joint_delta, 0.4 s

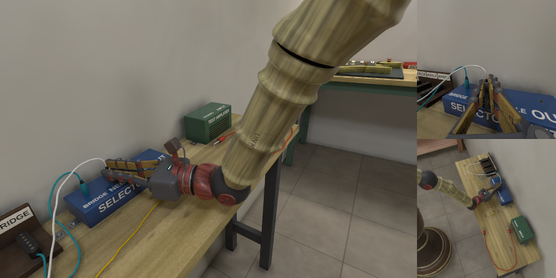R joints 26 49 72 34 148 67 11, 807 -225 70, 100 6 -2, 6 -100 3, 10. Torso joints 325. Base. Camera 439 109 360, 31 -84 -45, -94 -32 -6

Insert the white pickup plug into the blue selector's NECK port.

R499500501503501497502490 B500500500
